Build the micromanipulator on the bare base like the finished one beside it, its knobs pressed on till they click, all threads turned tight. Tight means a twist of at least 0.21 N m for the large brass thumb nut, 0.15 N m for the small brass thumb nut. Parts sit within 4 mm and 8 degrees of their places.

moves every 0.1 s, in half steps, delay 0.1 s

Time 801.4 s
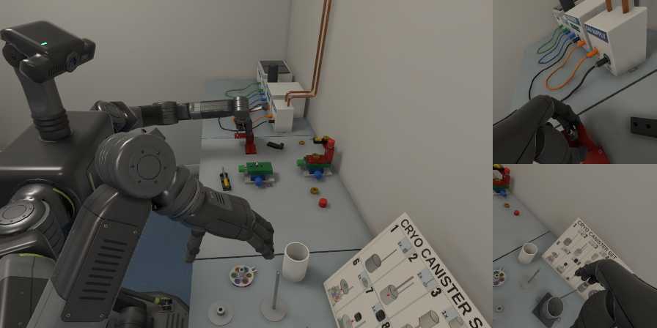C535 R494596334500600500596500527096t515488623i521606624m504606625r487607622l472604602e442600277 L508673564517598501508500400021t515472625i524437626m506437626r490460566l479461560e422631532

Lt503475491i498512496m499512494r500500497l501500497
Lt502474490i498514495m499514494r500500497l501500497
Lt502475491i498514496r500500497
Lr500500497l500500498
Lr500500497l500500498
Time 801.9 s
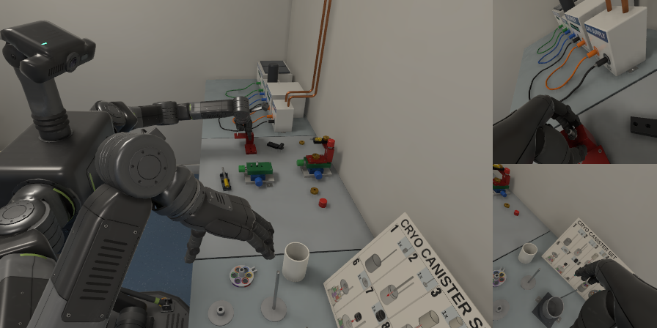C535 R494596334500600500596500527096t515488623i521606624m504606625r487607622l472604602e442600277 L508673564517598502508500400019t515471624i524438626m506438625r490460561l479461555e422631532

hold
Lr500499497l500499498
hold
L498496498
Lr499499499l500499499
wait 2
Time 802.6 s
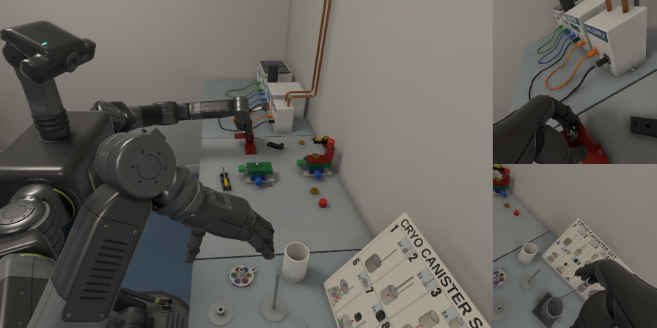C535 R494596334500600500596500527096t515488623i521606624m504606625r487607622l472604602e442600277 L508673564517598502508500400019t515471624i524438626m506438625r490459557l479459552e422631532

L498468498500512500500t502474490r500498499l500499499
L501438492500526500500
L510416469500546500500
L517418440500558500500
L526432414500566500500
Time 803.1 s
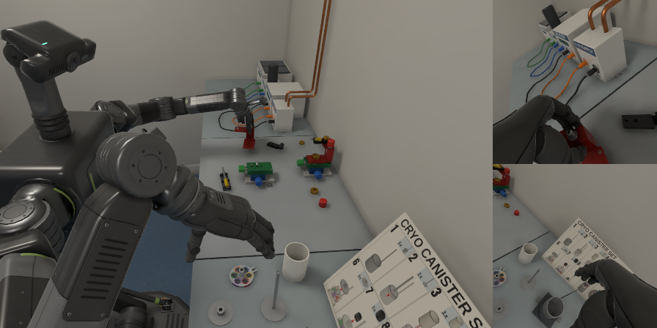C535 R494596334500600500596500527096t515488623i521606624m504606625r487607622l472604602e442600277 L509662560517599498486500401018t514471624i524438626m506438626r490457556l478458551e419627535

L532448401500568500500
L535466393498568500500
L535472393498568500500
L535476393500566500500e517500494
L535476391500566500500e525502491
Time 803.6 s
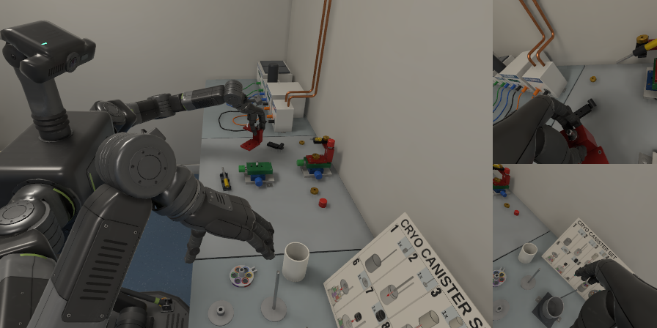C535 R494596334500600500596500527096t515488623i521606624m504606625r487607622l472604602e442600277 L517652535512599489434500425018t514471624i524438626m506438626r490457556l478458551e418625536

L535476393498566500500
L535478393498566500500
L534482399498564500500
L529490409500558500500
L520508434500544500500
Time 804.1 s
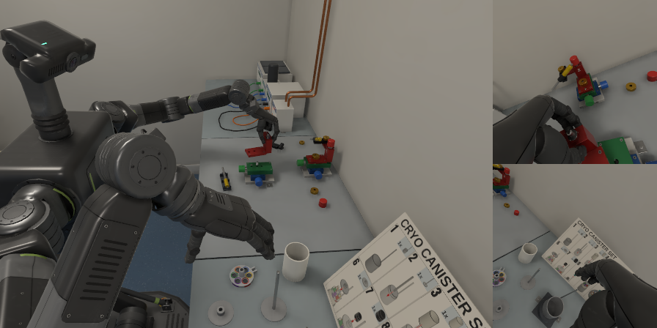C535 R494596334500600500596500527096t515488623i521606624m504606625r487607622l472604602e442600277 L526648508504598483404500473018t514471624i524438626m506438626r490457556l478458551e427626531

L511524461500532498500
L504522484
L500508496500506500500
L498496500
hold
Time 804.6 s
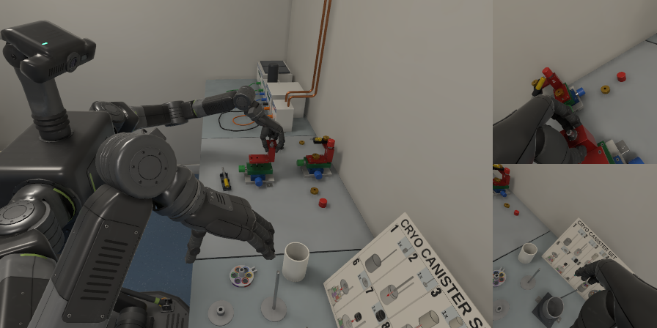C535 R494596334500600500596500527096t515488623i521606624m504606625r487607622l472604602e442600277 L528652501501599483400500492018t514471624i524438626m506438626r490457556l478458551e431629528

hold
L498500500498496500500
L500506502498494500500
L500508502
L500506500
L498506498t504474491i498513495m500513495
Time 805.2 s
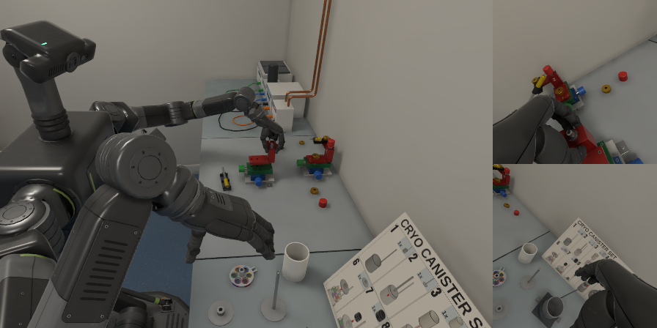C535 R494596334500600500596500527096t515488623i521606624m504606625r487607622l472604602e442600277 L528653501502598482401500490018t514471624i524438626m506438626r490457556l478458551e431630528

L498506500
hold
hold
hold
L498504498502500500500
